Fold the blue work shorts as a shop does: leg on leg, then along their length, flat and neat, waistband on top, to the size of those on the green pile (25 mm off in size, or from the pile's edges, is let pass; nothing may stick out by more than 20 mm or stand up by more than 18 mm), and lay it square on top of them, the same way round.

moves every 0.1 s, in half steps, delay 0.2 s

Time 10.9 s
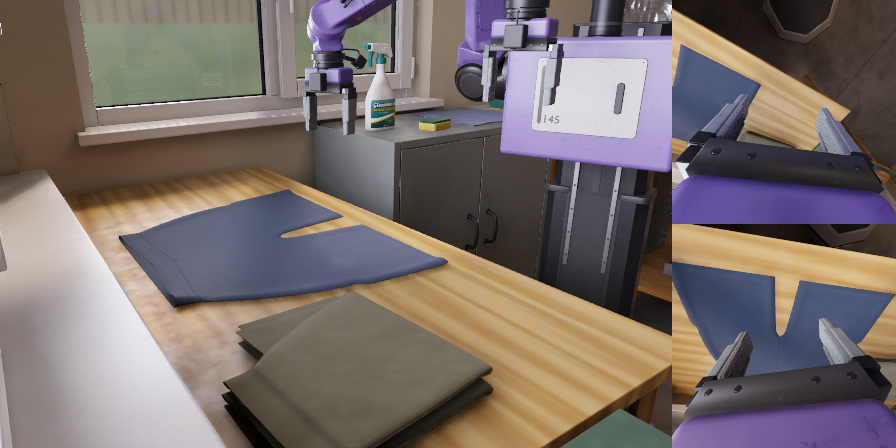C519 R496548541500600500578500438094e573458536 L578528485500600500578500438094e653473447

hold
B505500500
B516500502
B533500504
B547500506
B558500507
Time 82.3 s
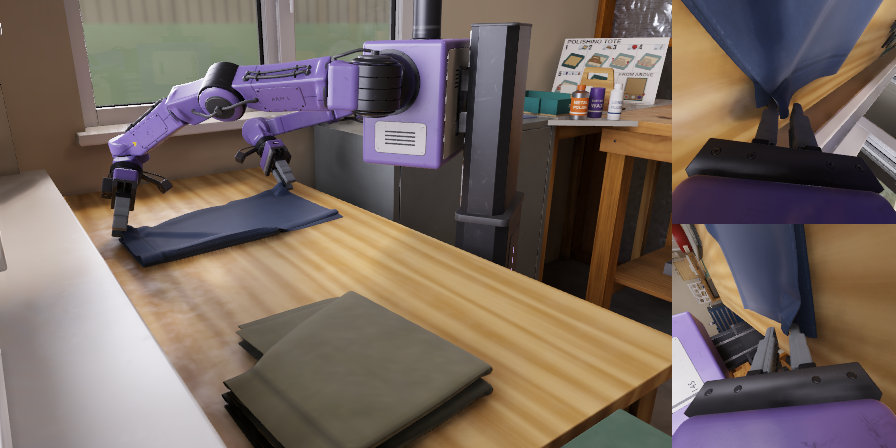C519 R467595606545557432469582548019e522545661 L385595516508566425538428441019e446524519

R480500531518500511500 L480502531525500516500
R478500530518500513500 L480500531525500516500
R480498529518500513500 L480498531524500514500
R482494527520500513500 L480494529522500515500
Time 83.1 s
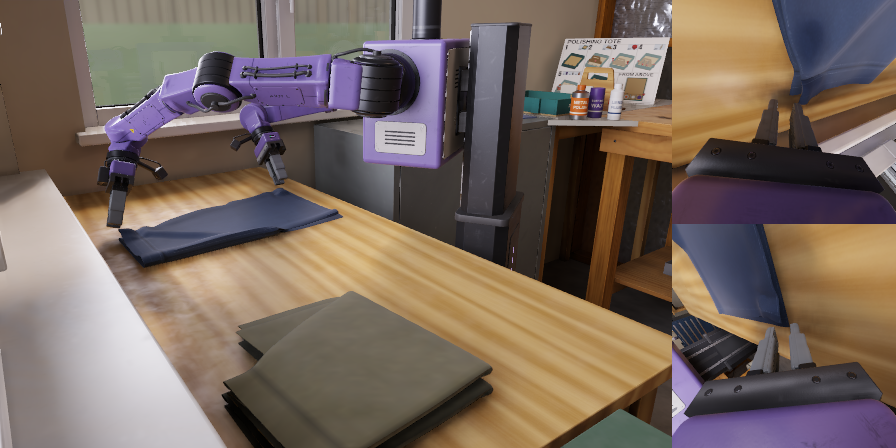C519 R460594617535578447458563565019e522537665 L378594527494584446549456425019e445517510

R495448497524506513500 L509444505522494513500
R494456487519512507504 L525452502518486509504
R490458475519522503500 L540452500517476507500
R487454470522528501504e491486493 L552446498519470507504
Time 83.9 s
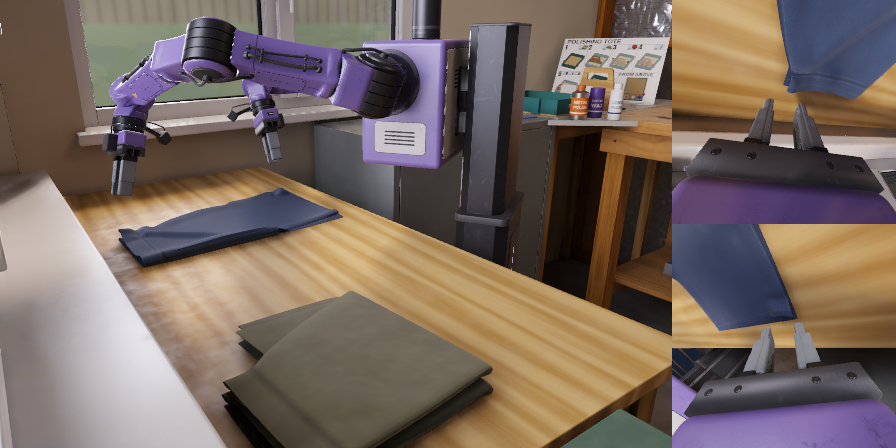C519 R457577613519593468467537587035e521528666 L386575529488594468569485429034e450502485

R478472465520536501500 L566468498519462505500
R478474463516538500504 L568474498515458504504
R478478463512540500500 L572478495510458500500
R478480463510542500504 L572480495508456501504
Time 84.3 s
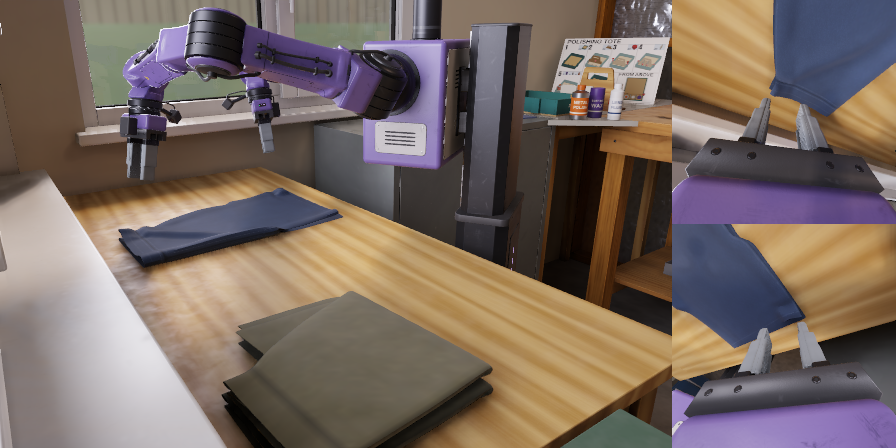C519 R454571607514597478484524596038e518524662 L397569528488597479581497442038e454501475

R476482461508542501500 L572480495508458499500
R476482459508542501504 L572482495508456499504
R474482461508540501500 L574482497508456499500
R476484461510540500504 L574486495508456499504
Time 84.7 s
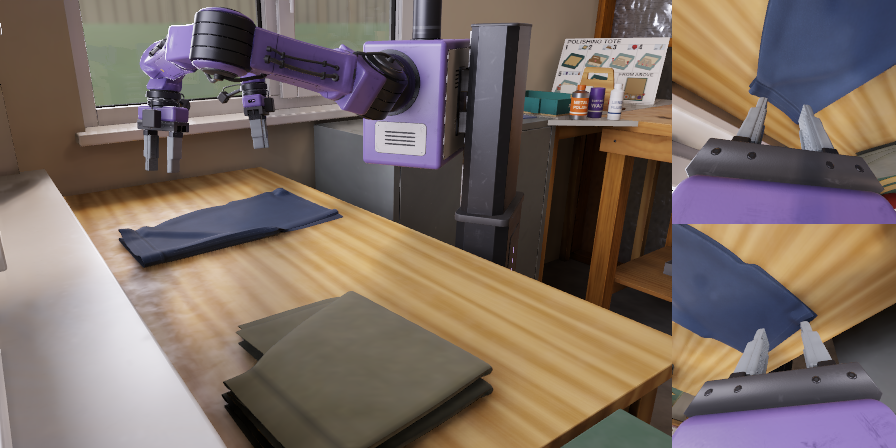C519 R449567600509598482512516598051e512523656 L411564528493598483595501468050e459502465

R476484461510540500500 L576486497508458499500
R476486459510542500503 L576486497508458499504
R474486459508542501500 L576486497508458499500
R472488460508542501504 L576488497508456501504
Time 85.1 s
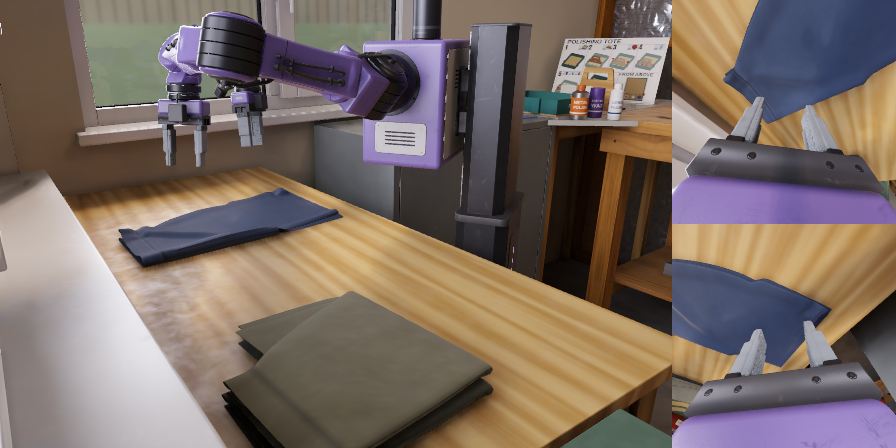C519 R445564593505599487536510593058e508521649 L424562527497599487600502494058e463504458

R472490460508542501500 L576490497508456501500
R471492458510542500504 L578490496508458501503
R471492458510542500500 L578492496510458498500
R470494460510540500503 L578494496510458498503
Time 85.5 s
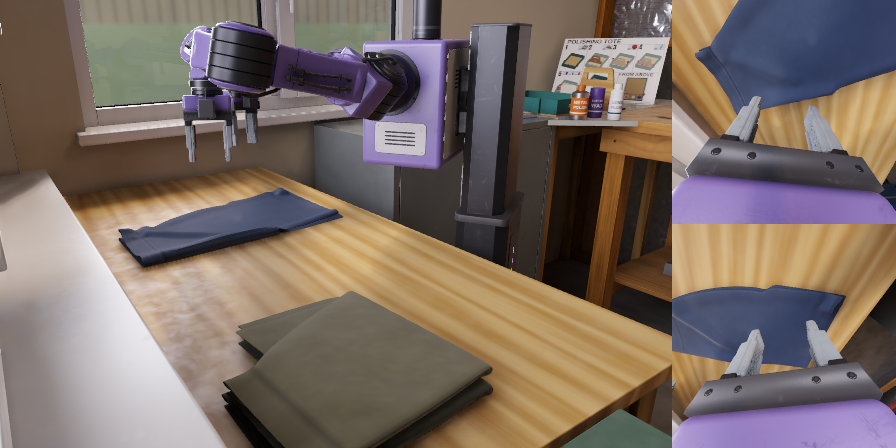C519 R440563586503600491556506583061e505519642 L436560526499600491598503517062e467507453

R470494462508536501500 L572496497508460499500
R473498468508532501500 L566498498506466499500
R478498473506526501500 L553498500504472499500
R485500480504520501500 L540498500504480499500
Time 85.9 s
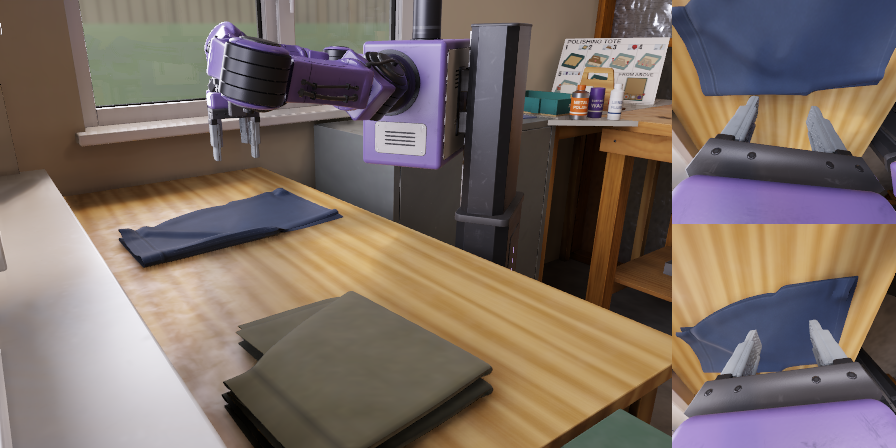C519 R435561579501600497575501566068e501517630 L450558526500600497591501542068e472512447

R492500487502512502500 L524498500502488500500
L510500500502494500503
hold
hold
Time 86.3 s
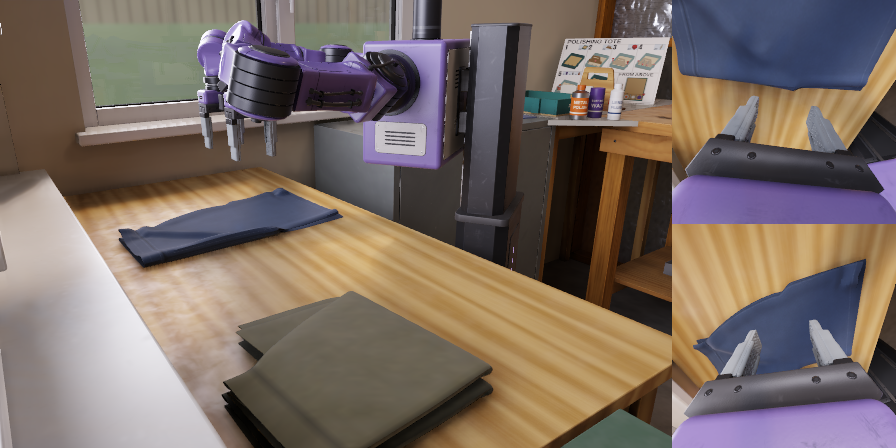C519 R432561575501600500583500556068e500516623 L458558525500600499584500554068e475515445

L500500500
hold
hold
R498516500 L502518500
R496534501 L502538502
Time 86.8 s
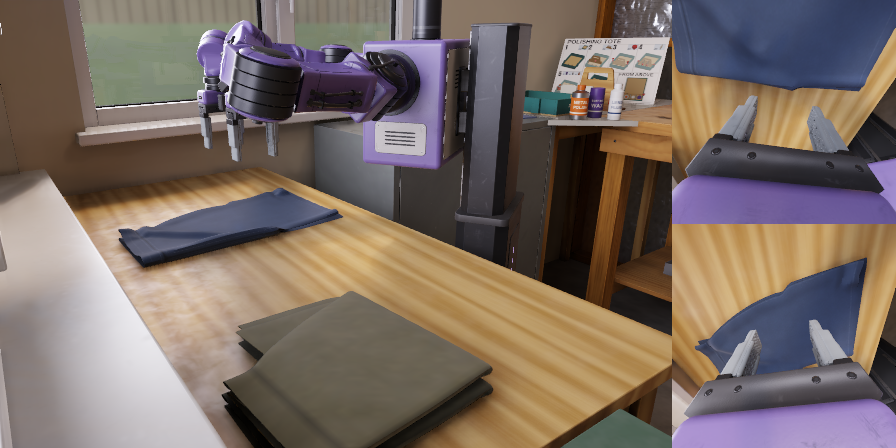C519 R432561575500600500583500555068e500516622 L458558525500600500583500555071e475515444

R496560499 L505566503
R494576499 L503582504
R493588497 L503592504500502500500
R493590497500500500503 L503594504
